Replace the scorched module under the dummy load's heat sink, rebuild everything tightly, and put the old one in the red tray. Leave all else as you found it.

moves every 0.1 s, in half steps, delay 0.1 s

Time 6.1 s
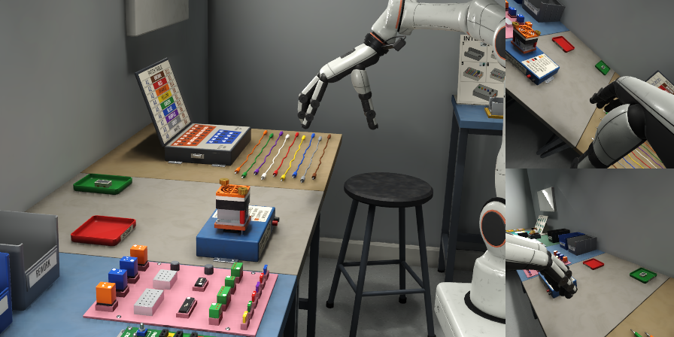C517 R551600686500600501400500503136t521485675i530648677m506649678r482650673l460647646e627539596

hold
R501494499
R501480499e500482500
R500462500e500464500
R500452500e500456500
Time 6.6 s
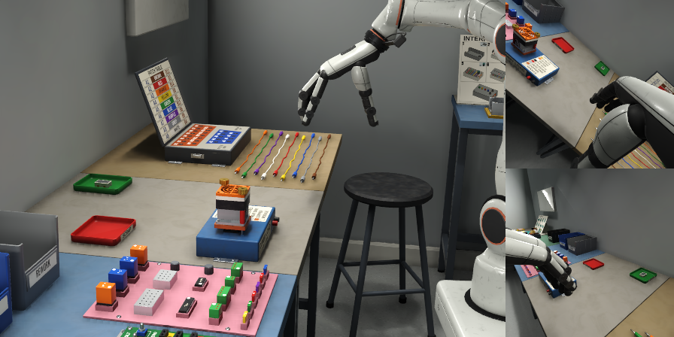C517 R551596686500600501400500503136t521485675i530648677m506649678r482650673l460647646e627538596

R501452499e500458500
R501454499e500458500
R500462500e500458500
R499478499e500466500
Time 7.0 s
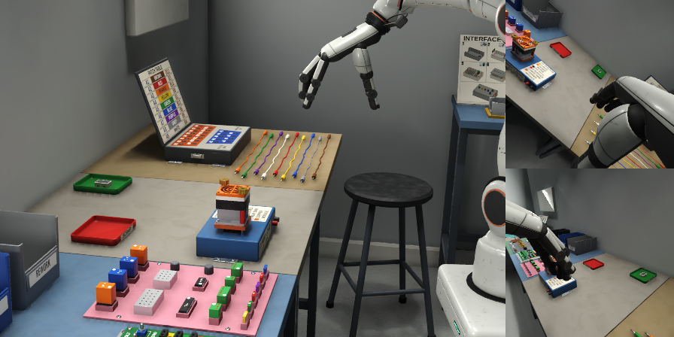C517 R551586686500600501400500503136t521485675i530648677m506649678r482650673l460647646e627528596

hold
hold
hold
hold
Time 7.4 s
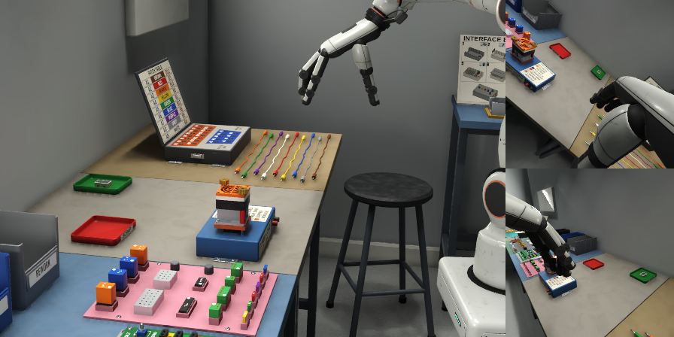C517 R551585686500600500400500503136t521485675i530648677m506649678r482650673l460647646e627524596

R501498499
B500498503
B500492511
B500483523
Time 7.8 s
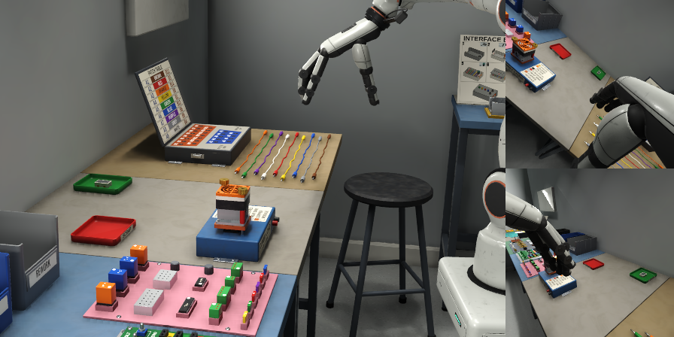C517 R550585685500600501400500502136t521484675i530648677m506649678r482650673l460647646e627524596

B500475534
B501468544
B502462552
B502456561
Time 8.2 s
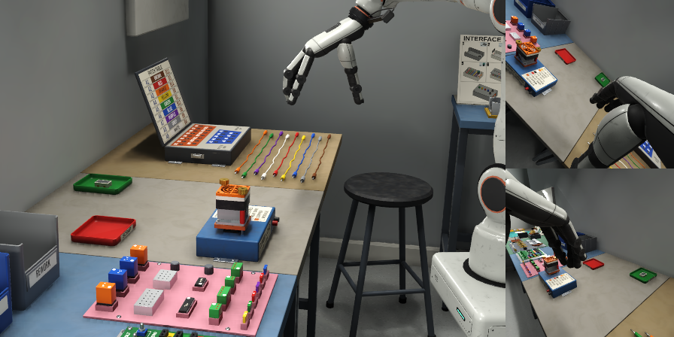C517 R540585686500600501400500491136t521484675i530648677m506649678r482650673l460647646e626524604

B502450568
B503447573
B503446575
B503444578
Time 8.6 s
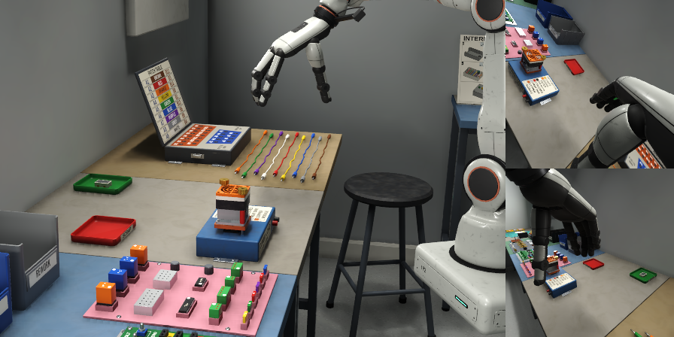C517 R520585684500600500405500470136t521484675i530648677m506649678r482650673l460647646e622524621

B503444577
B503446575
B503449572
B503451568
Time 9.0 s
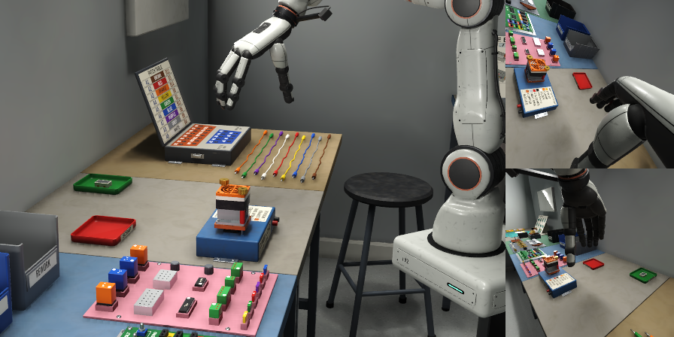C517 R499585676500600500414500449136t521484675i530648677m506649678r482650673l460647646e613524639

B502456561
B501463551
B501470543
B501477533
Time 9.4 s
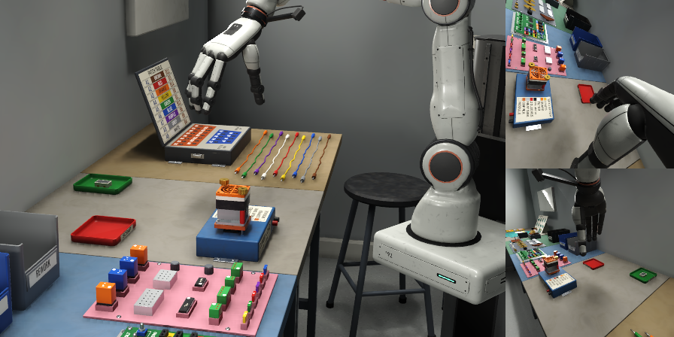C517 R485585667500600500424500435136t521484675i530648677m506649678r482650673l460647646e603524652

B500484522
B500492510
hold
hold
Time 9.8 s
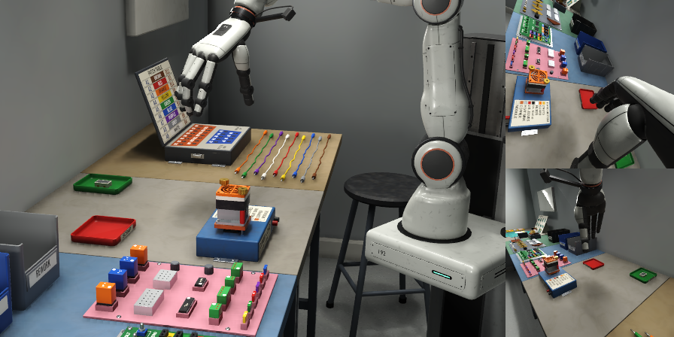C517 R481585664500600500428500430136t521484675i530648677m506649678r482650673l460647646e598524656

hold
hold
hold
Ri498500500m500486500r500495501
Ri495500500m500451489r500467498l502482507
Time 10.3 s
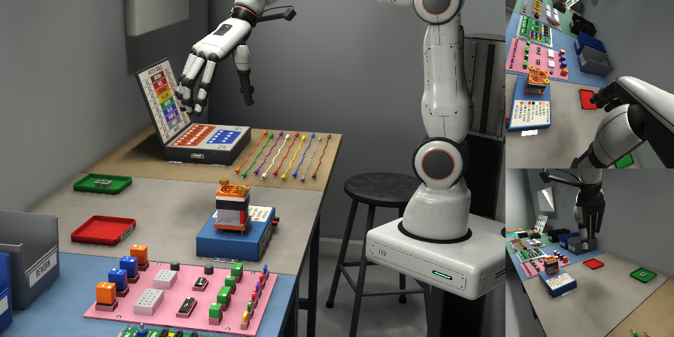C517 R481585664499600500428500430136t521484675i530648677m506649678r482650673l460647646e598524656

Ri493500499m502423457r502420471l506440504
Ri494500499m503434436r503418436l510413471
Rm503467449r502451429l508434436
Rm501492476r501488454l503473441
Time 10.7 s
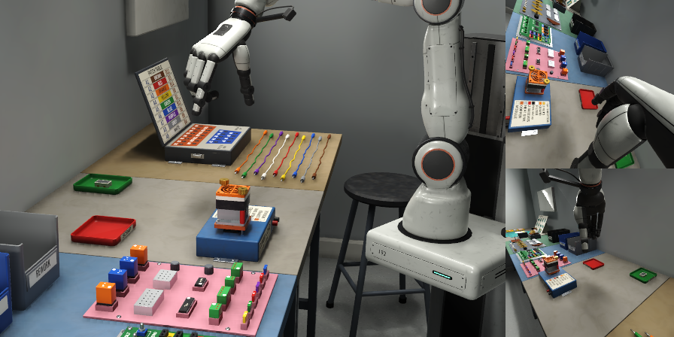C517 R481585664500600500428500431103t521484675i523648676m507570635r484569641l466582647e598524656

Rm500498490r501500483l500499469
Rm500500493r501501496l501500494
Rt500502501i500490502r501500498l501501496
R501498493500504500500t500508501i500484502
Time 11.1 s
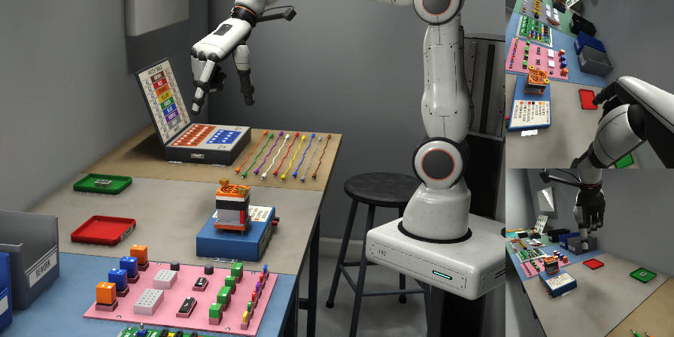C517 R481585664499600500428500430099t521484675i522648676m508562607r486557595l470555588e598524656

R501498487500510500500t500512501i500483501
R502496480500520500500t500513501i500487500
R500496473500528500500i500487500
R502496469501532501500i500486500
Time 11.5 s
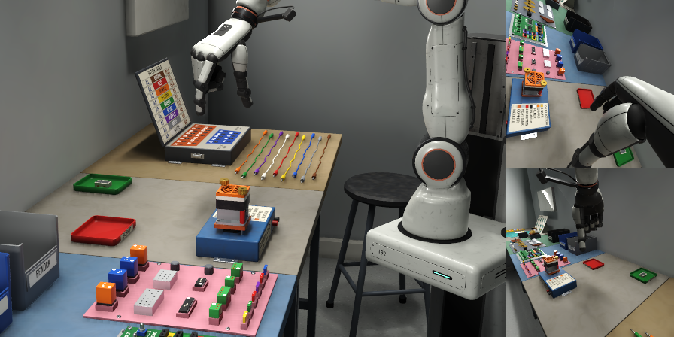C517 R481585661500600500423500437078t521496678i522628678m508562606r486557594l470556585e601524654

R503496467501532501500t500503498i500487497
R503496467501532501500t500509499i500488489
R502496466501534501500t500511500i501488481
R503496462500534503500t500512500i502489483
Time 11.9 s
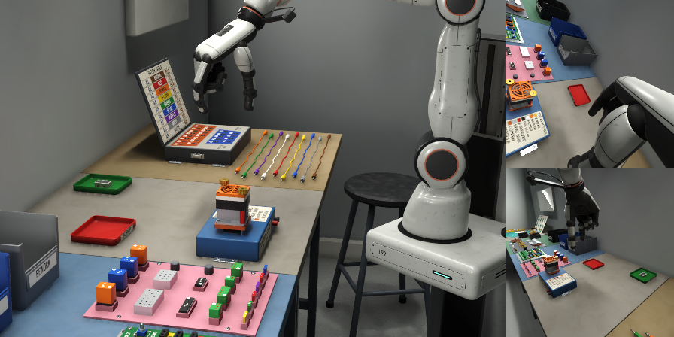C517 R481584654500600501409501458060t522504677i522610673m508562606r486557594l470556585e609524652

R504498457499534501500t500512500i502490491
R503500459500534500500t500511496i501491498
R503500462501532501500t500510490i500496499
R504502463501532501500t501512482i500497499
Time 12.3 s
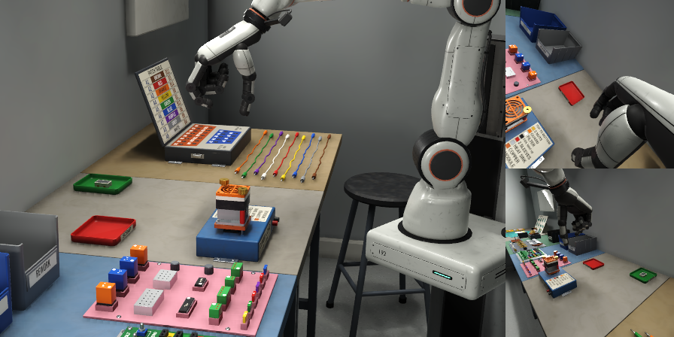C517 R481584646500600500401500483038t522519676i524596657m508562605r486557594l470556585e616524652

R506502464500534500500t501512482
R504504466500534500500t501510488i500498500
R506506464500534500500t501508495
R506506464500534500500t499498503i500497499
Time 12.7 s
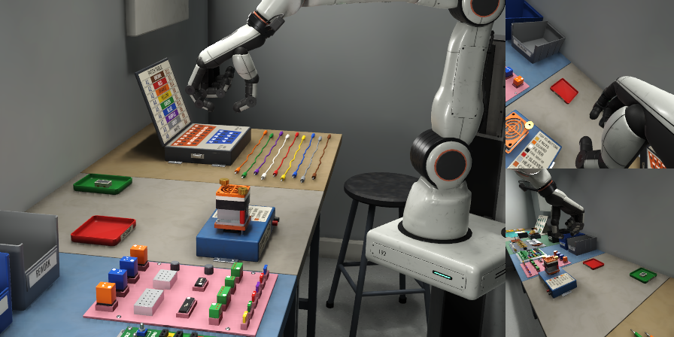C517 R482584638500600501400500509021t523535655i524594656m508562605r486557594l470556585e618524654

R506506464500534500500t500506501i502488495m501500497r500501497l500500497
R507508466500532500500t500498499i500499500m500500501r499500500l500499500
R507510466500532500500t502504498m500500501l500500501
R507512466500534500500
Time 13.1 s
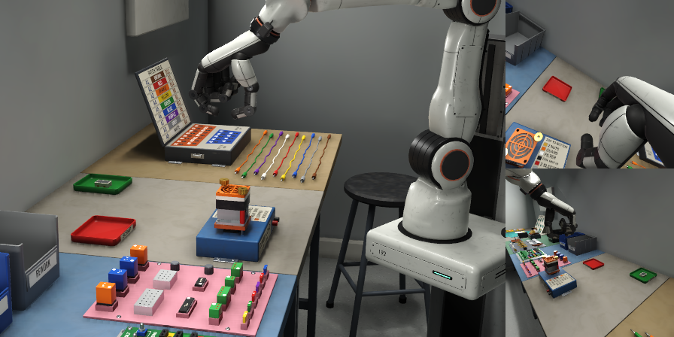C517 R483586630499600500406499534013t523539656i525587654m509562603r486557592l470556583e615524655

R509512467500534500500
R509512467501532499500
R510514466500534497500
R510516466500534497500
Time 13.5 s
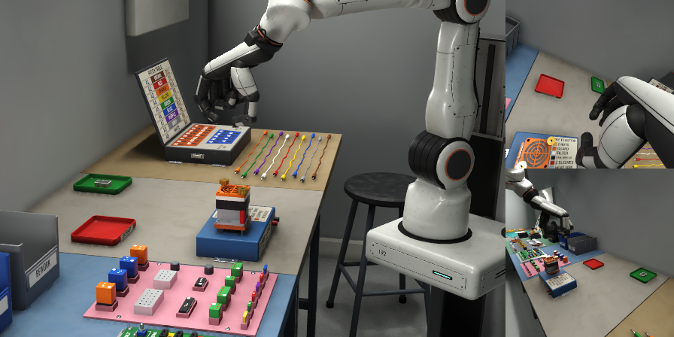C517 R485589623499600501418499557015t524540655i524592656m509562605r485557594l469556585e608524653

R511516467500532497500
R511518467499532499500
R511520467499532499500
R514522464501534499500
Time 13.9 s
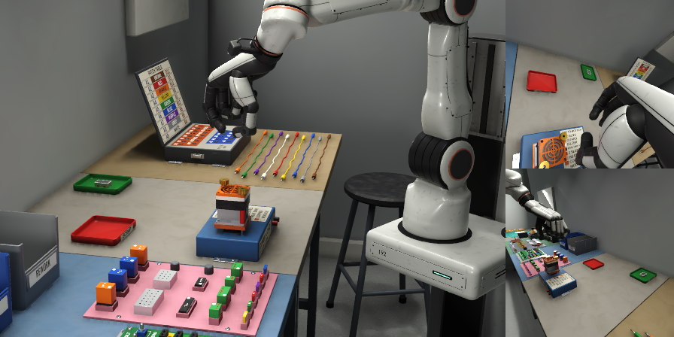C517 R487592615499600500435499576015t524540655i524592656m509562605r485557594l469556585e600524648

R516524463501534499500
R516524465500532497500
R514524470498532496500
R513522471499532499500
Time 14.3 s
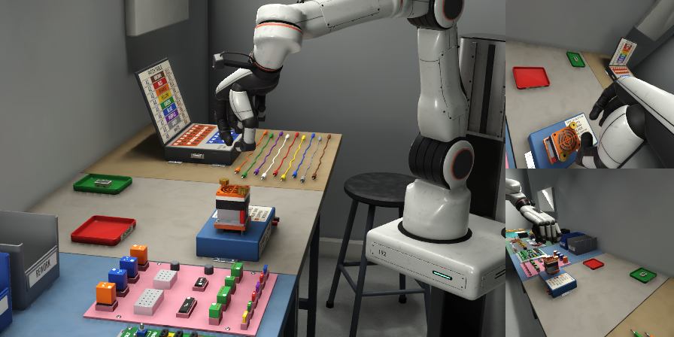C517 R490597607499600501458499591015t524540655i524592656m509562605r485557594l469556585e591526641

R515520473499534499500
R513520474499532499500
R510520477499528499500
R511516483500522497500
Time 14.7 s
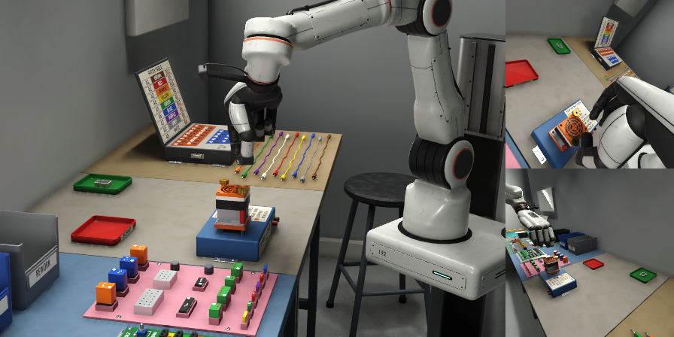C517 R493602600499600500482500598015t524540655i524592656m509562605r485557594l469556585e584529634

R507508490500514497500
R504502496
hold
hold
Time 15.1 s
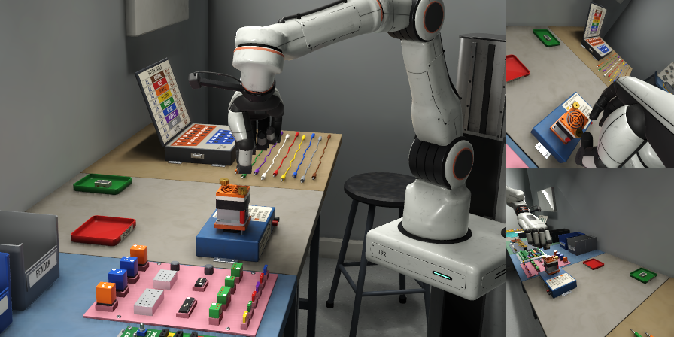C517 R494604597500600501494499600015t524540655i524592656m509562605r485557594l469556585e580531630

hold
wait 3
R502498504
hold
hold
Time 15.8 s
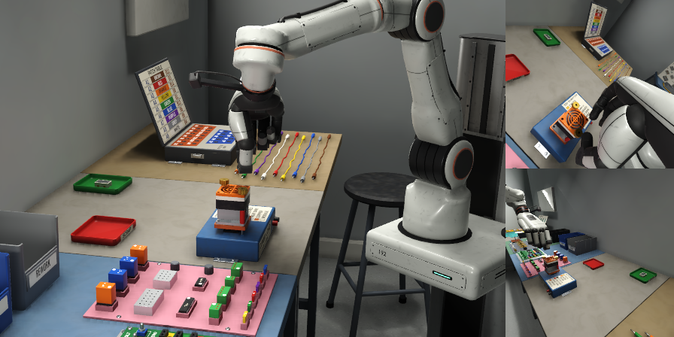C517 R494604598500600500493500600015t524540655i524592656m509562605r485557594l469556585e580531631

R501498501
hold
R501504501
R501516501
R503532503
R503548503499500501500
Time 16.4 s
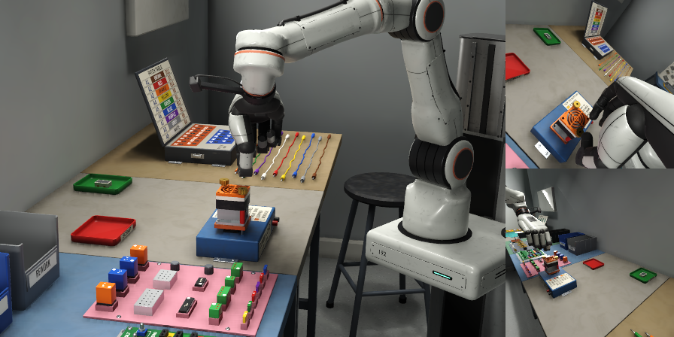C517 R495607598500600500493500600015t524540655i524592656m509562605r485557594l469556585e580531630

R503548503
R503536503
R501522501
R501514501
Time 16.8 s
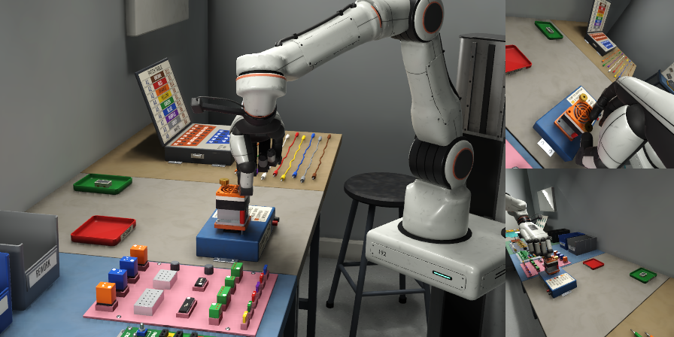C517 R495616598500600500493500600015t524540655i524592657m509562605r485557594l469556585e580531630

R501510501
hold
hold
R500496500t500502500i500498501
R500492500t500504500i500496501
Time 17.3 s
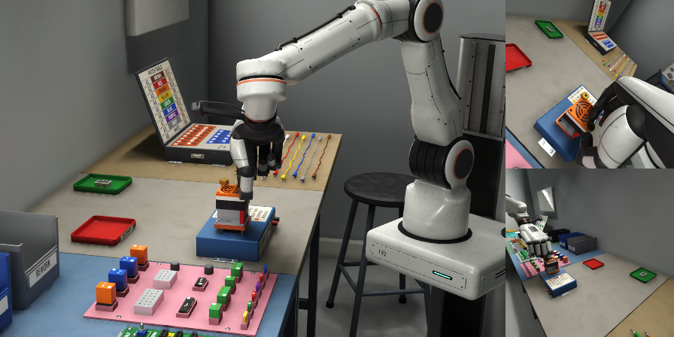C517 R495618598500600500493500600015t524540655i524592656m509562605r485557594l469556585e580531630

Rt500504499i501495500
R501496501t500504500i501495500
Rt500503500i501495500
Ri500495500
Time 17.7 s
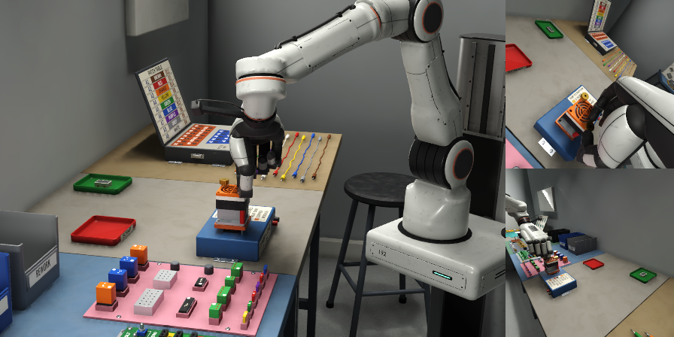C517 R495617598500600500493500600008t525545655i525587657m509561605r485557594l469556585e580531630

Rt500503500i500494500
Rt500503500i500500499
Rt500504498i501494497r500500499l501500499
Rt501515493i503484491m500500497r500501496l501500497
Rt503524487i505474485m500500495r500500496l501500496
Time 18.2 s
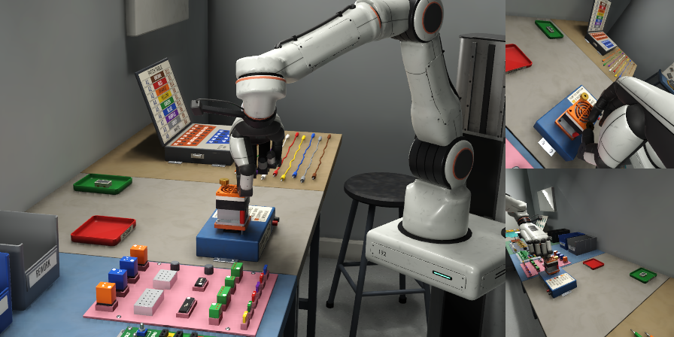C517 R495617598500600500493500600003t525548655i525584657m509561605r485557593l470556584e580531630

Rt504527485i506472483r500500496l501501496
Rt504528484i506472482m500500495r500500496l501501496
Rm500500496r500501496
Rm500500496r500501496l500501497
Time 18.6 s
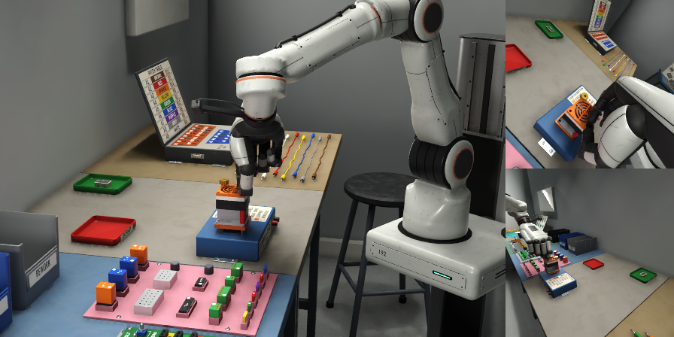C517 R495617598500600500493500600002t525549654i526583657m509562598r486557588l470557579e580531630

R501498501500494500500m500500496r500501496l500501497
R501500501500472500500m500500496r500501496l500501497
R501500501500446500500m500500496r500501496l500501497
R499500501501422501500m500501496r500501497l500501497
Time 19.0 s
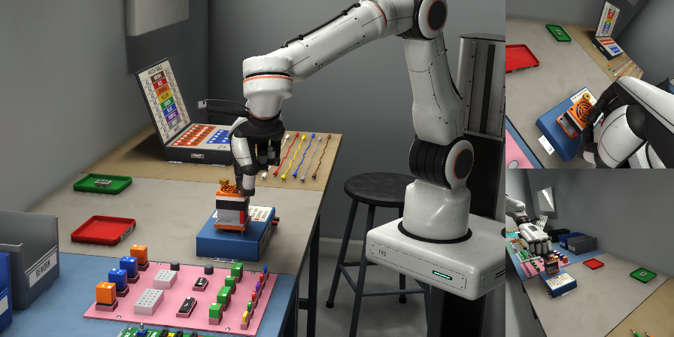C517 R495617598500600499479501598002t527549654i525583657m509562593r486558583l469558575e582530631

R497500503501406501500
R496502502500400500500m500502498r499502498
R497502500499406501500t500522489i505478487m500501499
R499502501499444501500t501508497i501492497m500500501r500500501
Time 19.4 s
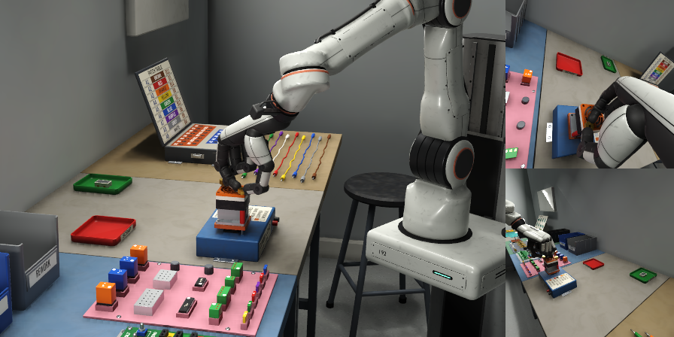C517 R494617598501600500421501561003t526549654i525583657m509563590r486560580l469559573e597525644

R501502501500480503500t502500500i500501500m500499501l500500501
Rt502498500
Rt501498500i500502500
Rt501497500i500501500
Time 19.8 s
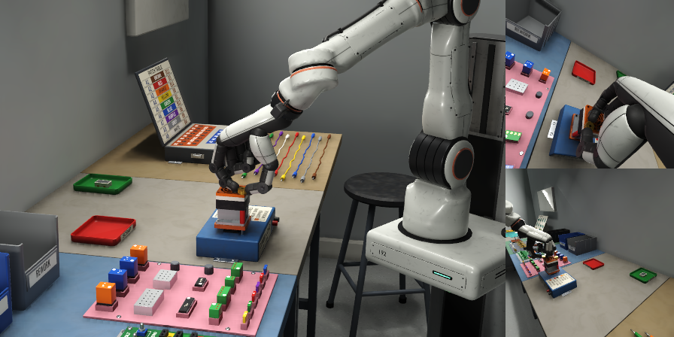C517 R494617598500600500411499546005t528547655i525585657m509563590r486559581l468559574e603524650

Ri500502500
hold
R497498500500502500500t500501500
R485496489500514500500t499501500m500499504r500499503l501498503
